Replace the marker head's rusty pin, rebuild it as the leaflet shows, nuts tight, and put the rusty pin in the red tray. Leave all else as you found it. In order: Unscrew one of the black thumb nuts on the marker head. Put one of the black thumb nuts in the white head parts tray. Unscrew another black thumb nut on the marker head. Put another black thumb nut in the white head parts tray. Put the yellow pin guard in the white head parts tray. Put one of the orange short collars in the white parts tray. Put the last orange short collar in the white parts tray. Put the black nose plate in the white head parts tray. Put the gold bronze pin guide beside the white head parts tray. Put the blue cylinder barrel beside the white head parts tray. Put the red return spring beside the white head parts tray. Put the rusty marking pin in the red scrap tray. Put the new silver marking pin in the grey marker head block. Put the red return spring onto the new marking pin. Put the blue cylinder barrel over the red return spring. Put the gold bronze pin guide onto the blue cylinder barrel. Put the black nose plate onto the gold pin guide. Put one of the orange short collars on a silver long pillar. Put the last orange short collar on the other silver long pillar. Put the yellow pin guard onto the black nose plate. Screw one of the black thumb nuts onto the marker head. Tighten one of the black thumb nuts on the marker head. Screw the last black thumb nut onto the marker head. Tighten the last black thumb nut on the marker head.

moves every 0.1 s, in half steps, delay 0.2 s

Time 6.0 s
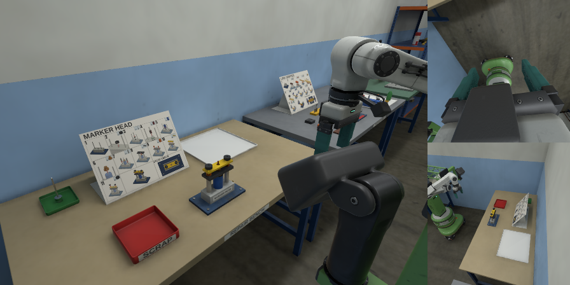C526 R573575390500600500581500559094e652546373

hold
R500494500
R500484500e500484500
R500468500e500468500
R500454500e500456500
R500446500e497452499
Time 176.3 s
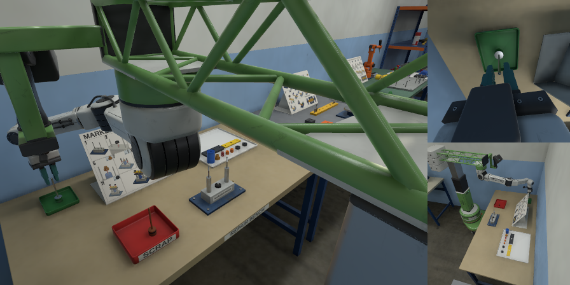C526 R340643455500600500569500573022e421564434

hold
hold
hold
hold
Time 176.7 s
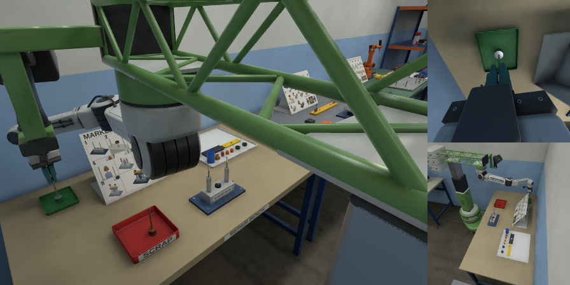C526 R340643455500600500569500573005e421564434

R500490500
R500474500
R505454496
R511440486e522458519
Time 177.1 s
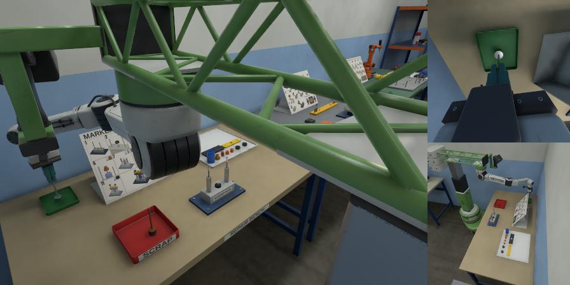C526 R340641455500600500569500573005e421563434

R522440466500496500500e534454527
R534450448500488500500e547456532
R543466435500474500500
R545476434500458500500
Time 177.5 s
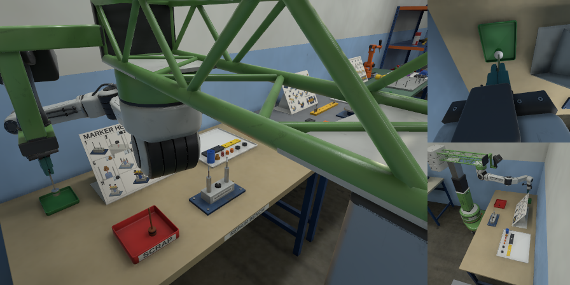C526 R344629449500600500566500575005e428554439

R544484432499444498500
R542486431499436498500e532480514
R542490431499430498500e532482512
R542492431498424501500e529488511
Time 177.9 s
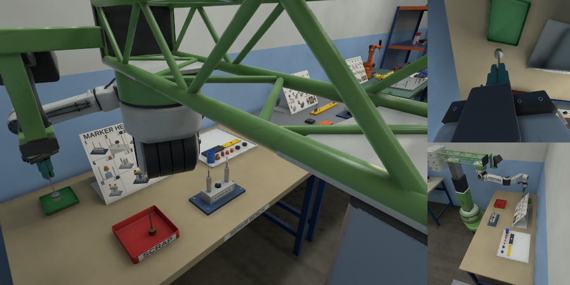C526 R355625433500600501528499596005e437550444

R541494429498422501500e521490508
R539494430499424498500
R539496430499428498500
R538498428500432500500
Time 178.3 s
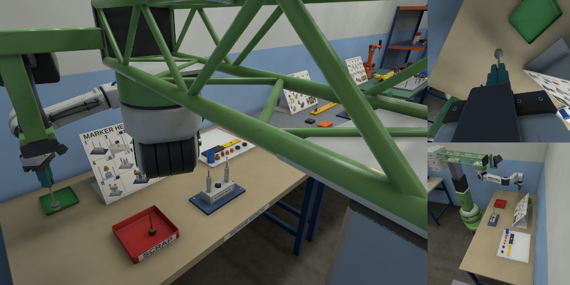C526 R362624420500600500479500598005e442547446

R533498435500440500500e503494501
R526498449500450500500e500490500
R517498469499464498500
R509500485
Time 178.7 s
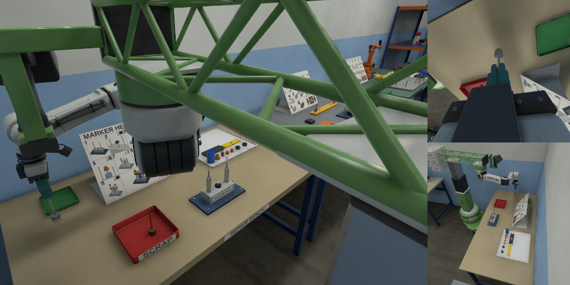C526 R369624407500600500439500579005e443546446

R501498497500496500500
R500498500
hold
hold
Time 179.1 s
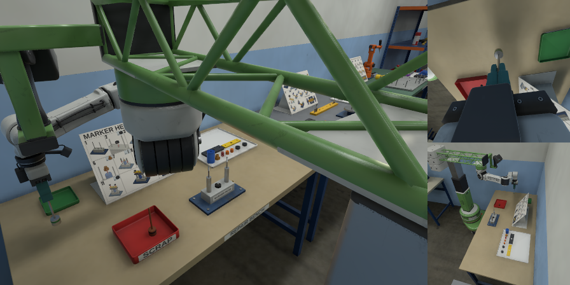C526 R370624405500600500433500574005e443546446

B500497500
B500491500
B500484500
B500479499
B500473499
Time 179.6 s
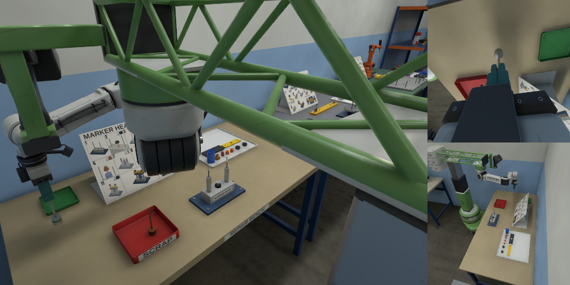C526 R372624407500600500433500574005e447546448

B500467499
B500461499
B499456499
B499451499
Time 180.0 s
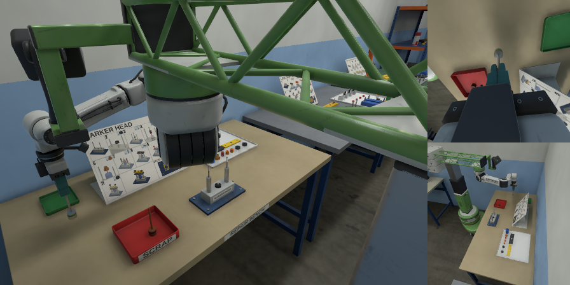C526 R385624416500600500433500575005e459546457

B500447499
B500444499
B500440498
B500437498
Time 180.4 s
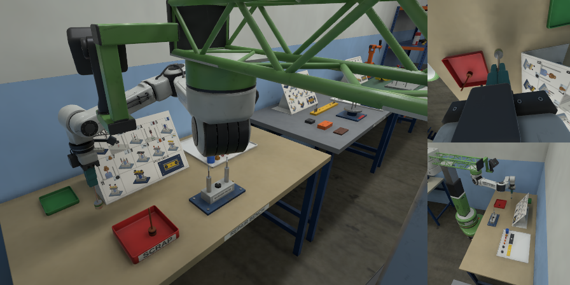C526 R405624430500600500434500575005e478546470

B499436499
B499435499
B500434498
B500433498
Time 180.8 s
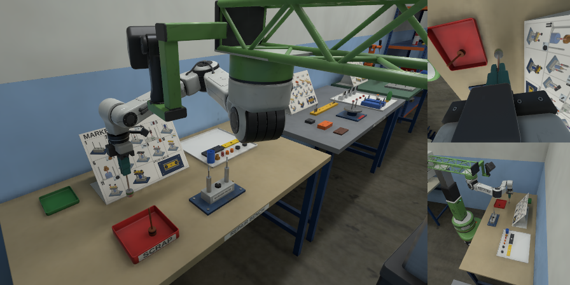C526 R429624446500600500434500575005e503546486

B500434499
B499436499
B499438498
B500440498
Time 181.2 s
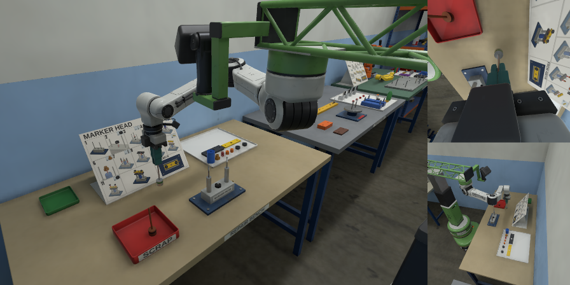C526 R454624464500600500434500575005e528546503

B500443499
B500446499
B499450498
B499455499
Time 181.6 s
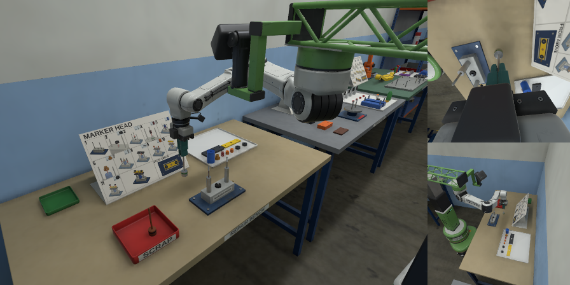C526 R473624477500600500435500576005e550546518

B500461499
B500466499
B500471499
B500478499
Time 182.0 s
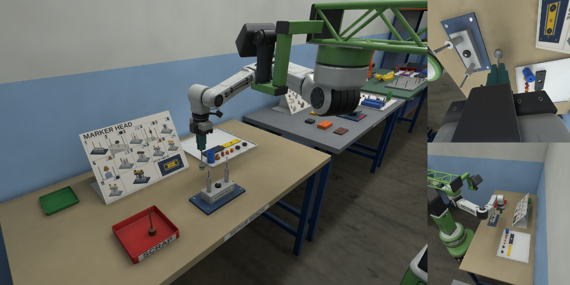C526 R489624488500600500435500576005e565546528

B500484500
B500490500
hold
hold
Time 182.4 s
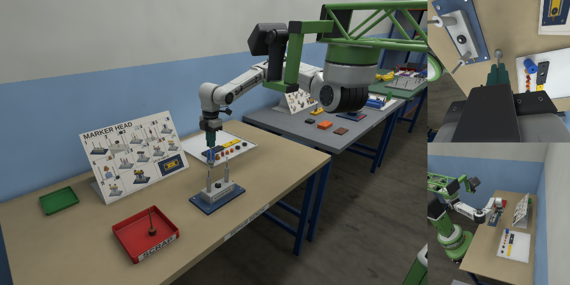C526 R498624493500600500435500576005e572546532

hold
hold
hold
R501498497
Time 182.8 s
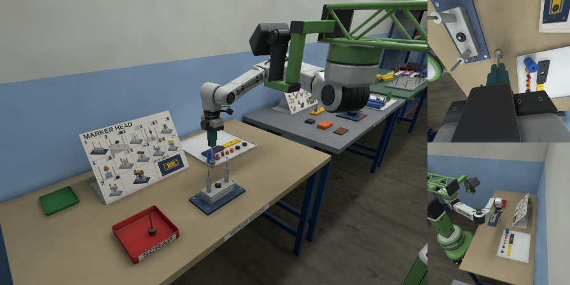C526 R498624493500600500435500576005e572546532

R503498483
R504498465
R504500446500498500500
R506500434
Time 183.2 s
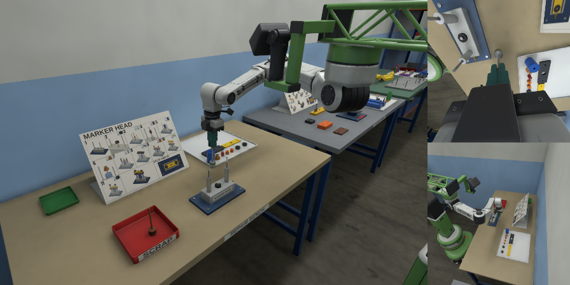C526 R498624490500600500435500576005e571546532

R508498429500498500500e468498488
R510498428e465498485
R510498430500498500500e465500485
R511500432e464504483
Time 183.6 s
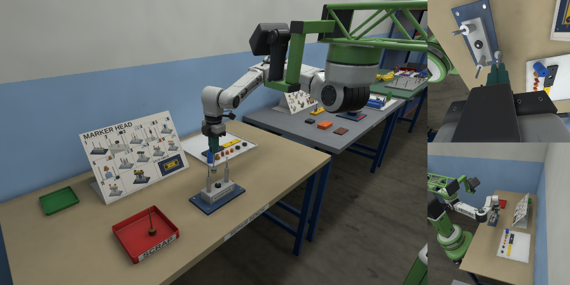C526 R500624474500600500434500575005e564547529

R516498443498498501500e475500487
R521500458e489504494
R515498480
hold
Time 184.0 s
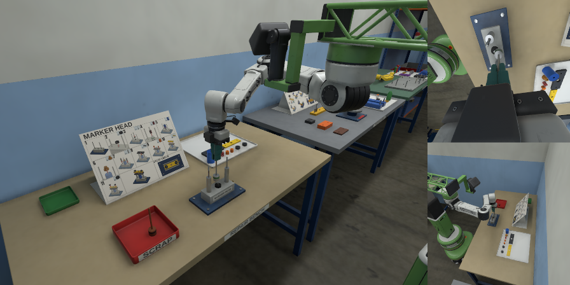C526 R503624464500600500433500574005e559547527

R500496500
hold
hold
R500510500
R500520500
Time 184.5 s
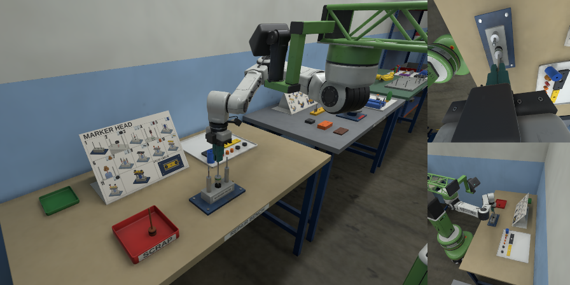C526 R503624463500600500433500574005e559547527

R500524500
R500520500
R499512498
hold
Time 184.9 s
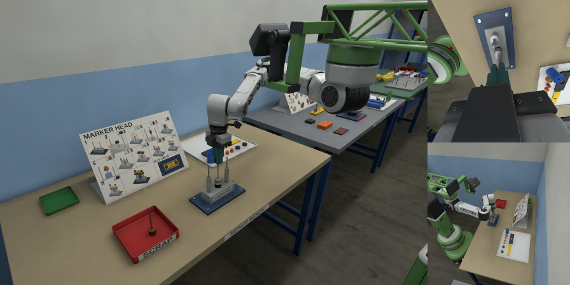C526 R503628463500600500433500574005e558551527

hold
hold
R500502500500500500524
hold
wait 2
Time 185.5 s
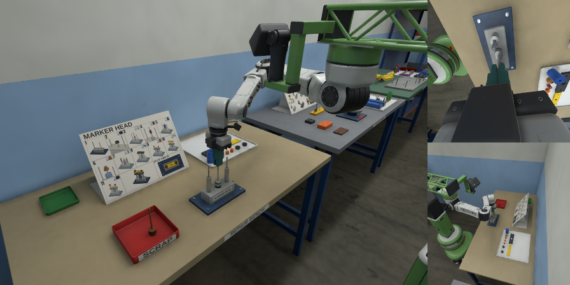C526 R503629463500600500433500574005e558551526

hold
R502498499
hold
hold
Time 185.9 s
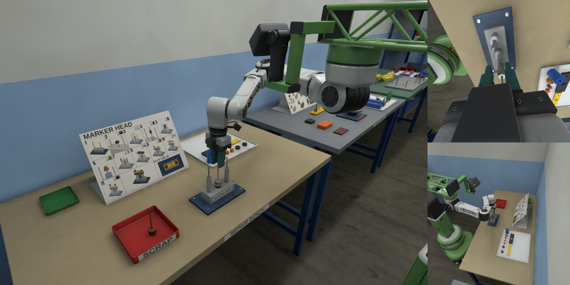C526 R503629463500600500433500574029e558551526

R500490500
R500474500
R500464504
R501464508
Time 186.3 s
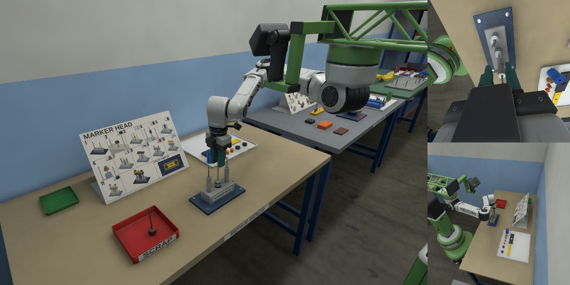C526 R503626463500600500433500574029e558550527

R504474529
R505488561e543480518
R508502586
R510512601
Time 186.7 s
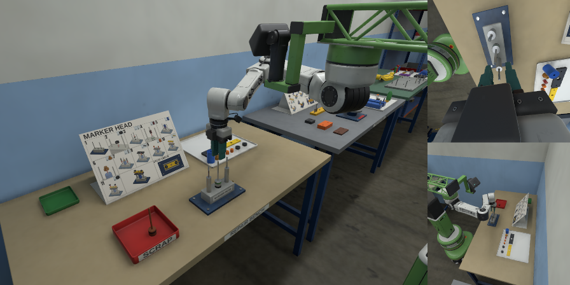C526 R504621469500600500433500574029e564545529

R511520604
R512524606
R511528604e557510516
R510530605e549506511
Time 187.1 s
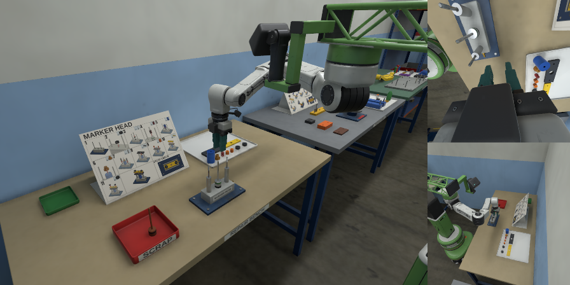C526 R506625491500600499433500574029e578547534

R509532603
R511534603
R510536601
R511544598e524520505
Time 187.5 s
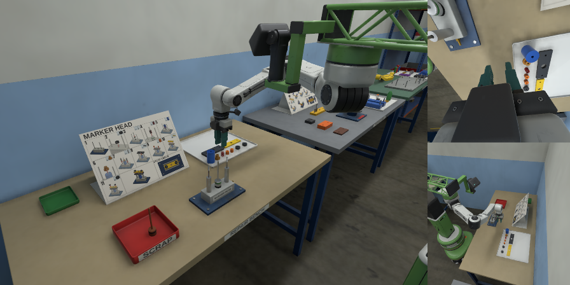C526 R508633516500600499433500574029e588550536

R510548596
R509552594
R508562586
R507572576
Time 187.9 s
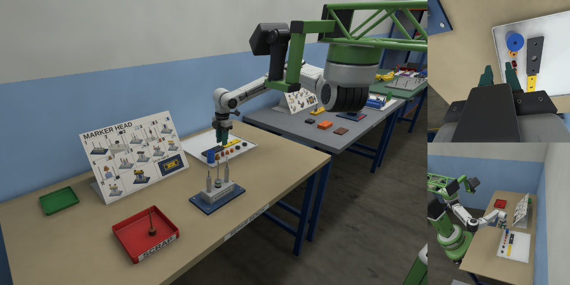C526 R510642534500600499433501574029e592556537

R506568554503498501500e489542496
R502554530e489528496
R500534511
hold
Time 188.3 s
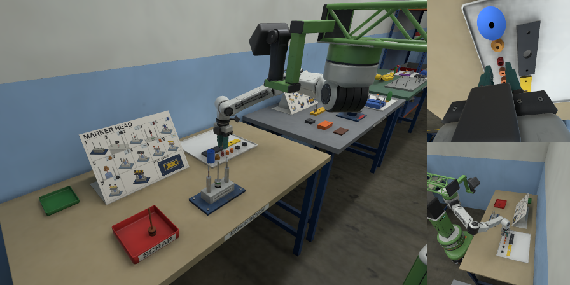C526 R511657546500600500432500574029e590564536

R500502500
R499500498
hold
hold
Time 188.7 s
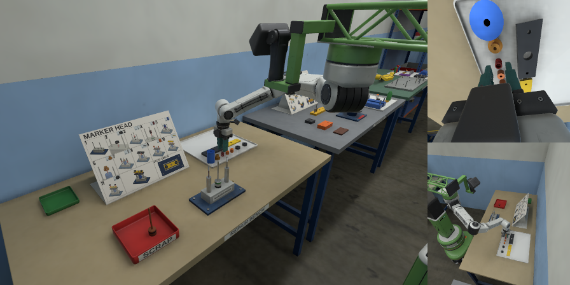C526 R511658546500600500433500574029e590565536

R500510500
R500522500
R500528500
R500524500
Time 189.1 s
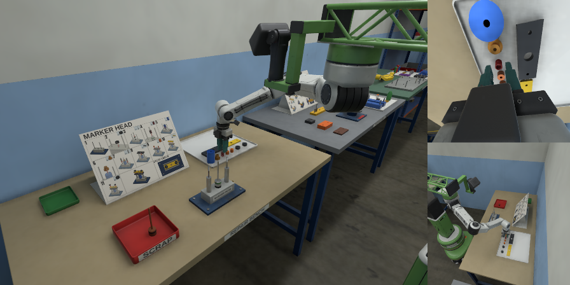C526 R511661546500600500433500574029e590567535

R500514500
hold
hold
hold
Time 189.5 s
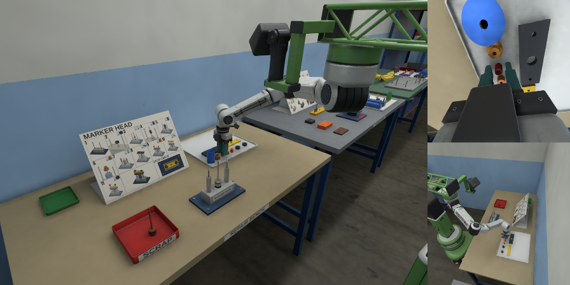C526 R511664546500600500433500574029e589569535

hold
hold
hold
hold
R500500500500500500471
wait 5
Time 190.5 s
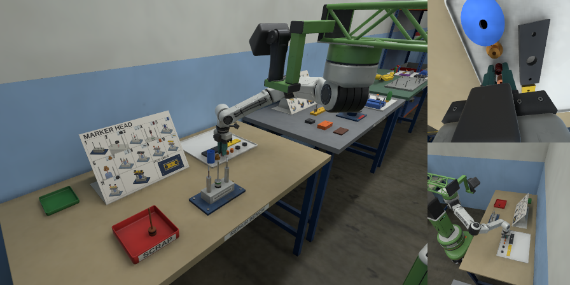C526 R511664546500600500433500574016e589570535

R500488500
R500472500
R500450491e505466506
R498430470e512452508
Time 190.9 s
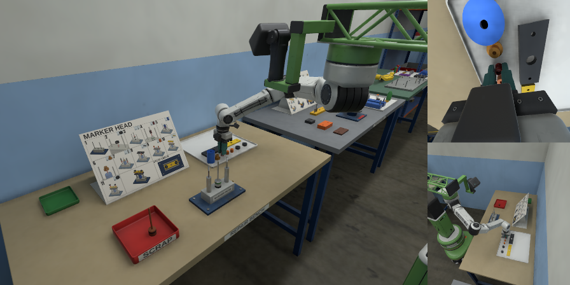C526 R511660546500600500433500574016e590568535

R494418448e510450507
R494424428e504450505
R492432414
R491440406
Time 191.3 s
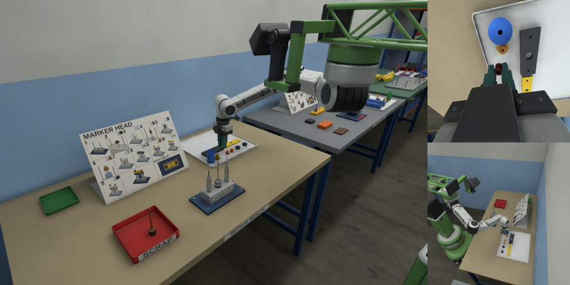C526 R510644534500600501433499574016e592558537

R489444402
R491448401
R490452399e469470494
R489454397e462470493
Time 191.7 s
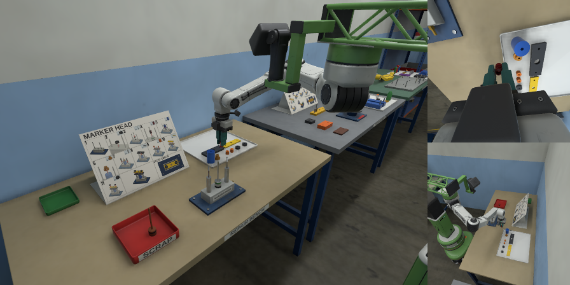C526 R508633513500600501433499574016e589551536

R489458397e457476491
R489458397e451480489
R490466395e443486484
R490464393e439482481
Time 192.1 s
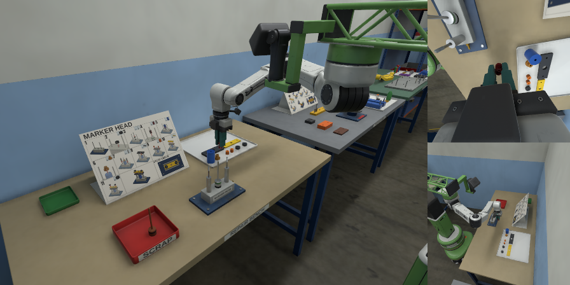C526 R506624492500600501433499574016e580546534

R490468395
R490472395
R491484410
R493496435
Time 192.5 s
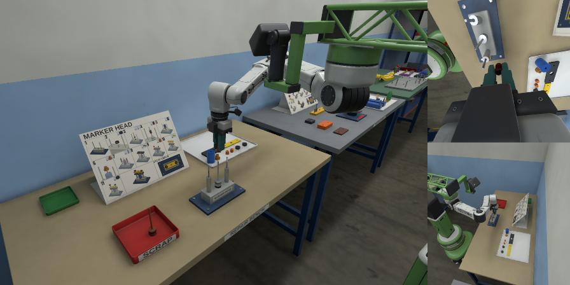C526 R504618470500600501433499574016e566543530

R496502462
hold
hold
R500500500
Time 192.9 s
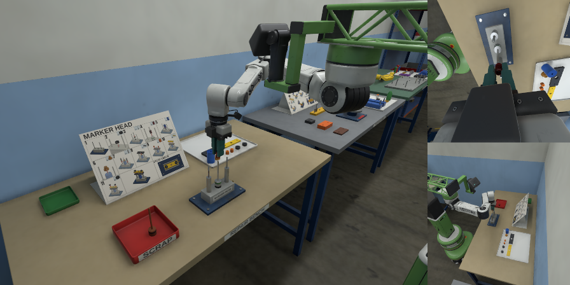C526 R503618463500600500433500574016e559544526

hold
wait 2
R502510499
R503522501e497508499
R502536499
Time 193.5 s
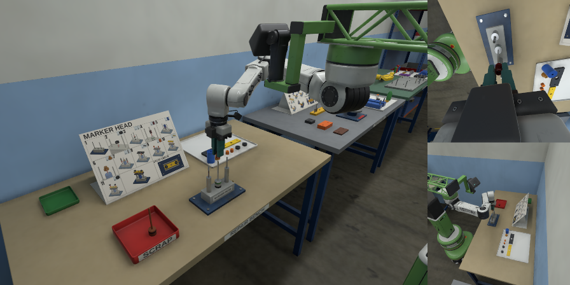C526 R503619463500600500433500574016e559544526

R500544500
R500556500
R500564500
R500570500e494546496
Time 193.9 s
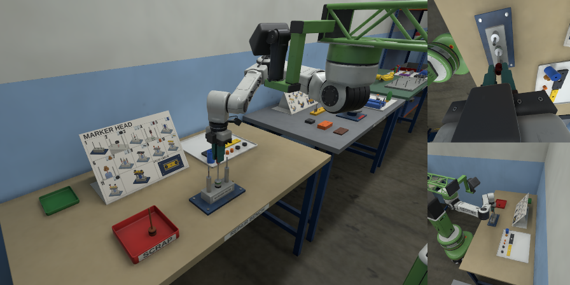C526 R503626463500600500433500574016e558550526

R500568500e493542494
R500554500e496534495
R500538500
R502518499
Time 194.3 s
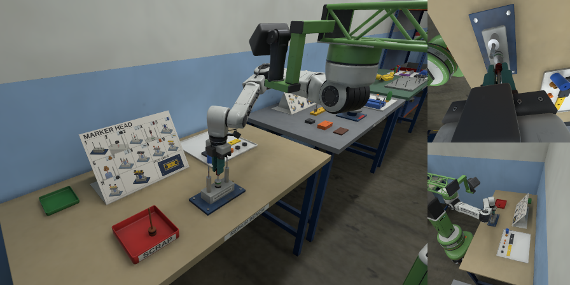C526 R503642463500600500433500574016e557559526

hold
hold
hold
R500500500500500500538
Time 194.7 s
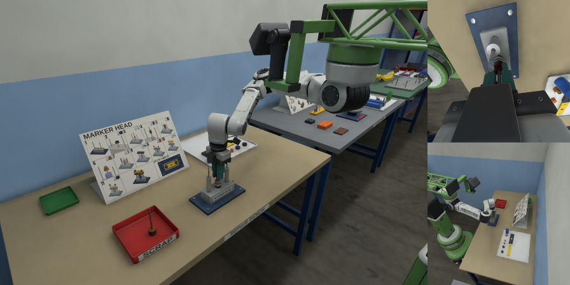C526 R503644463500600500433500574016e557561525

hold
hold
hold
hold
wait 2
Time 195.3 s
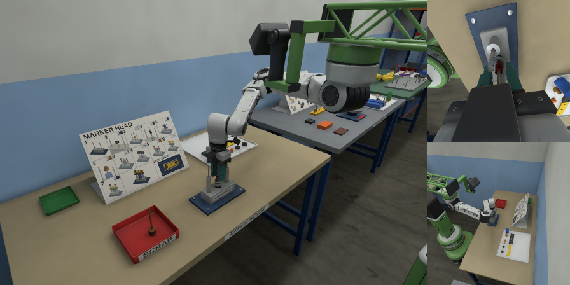C526 R503644463500600500433500574045e557561525

hold
R500496500
R500480500
R501462502
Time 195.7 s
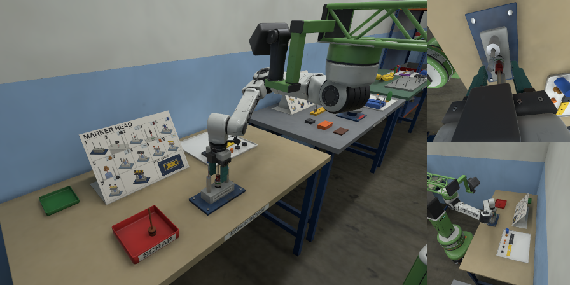C526 R503644463500600500433500574054e557561525

R500438500
R500422500
R500418500e506440504
R501428502e504444500
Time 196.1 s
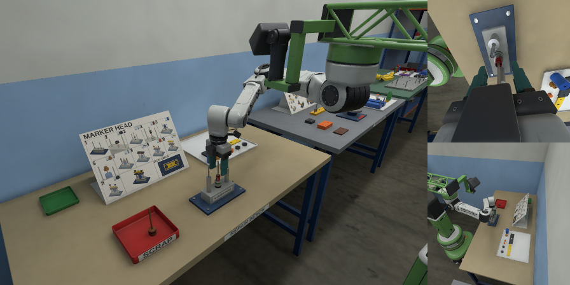C526 R503632463499600500433499574054e558554526

R498450516
R496474535
R492494567
R490508590
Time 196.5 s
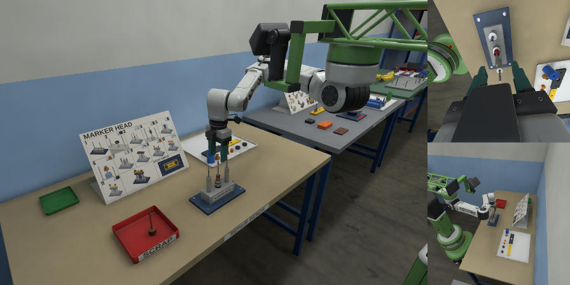C526 R503621466500600500433499574054e561545528

R489518603e551506521
R488524606e548506518
R488526606e539510513
R490530605e534516511
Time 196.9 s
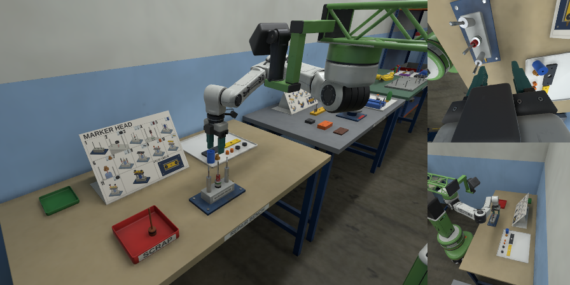C526 R500625490500600500432500574054e571546532

R489534603e528518509
R489536603
R490542601
R488548597
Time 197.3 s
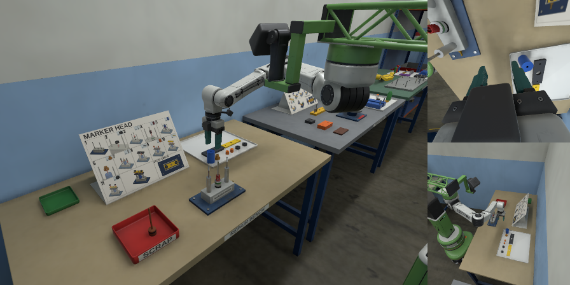C526 R498632509500600500432500574054e577550534

R490556590e497534499
R491562578e492534497
R494554551
R498542525
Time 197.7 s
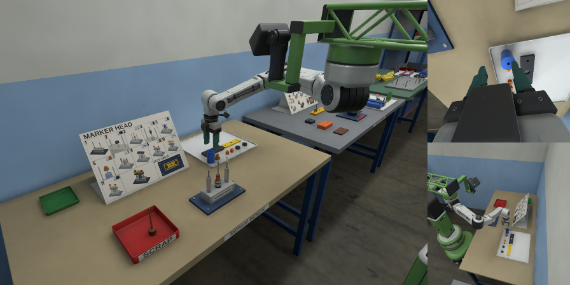C526 R496645530500600500433500574054e578558534

R499522507
hold
R498500501
hold
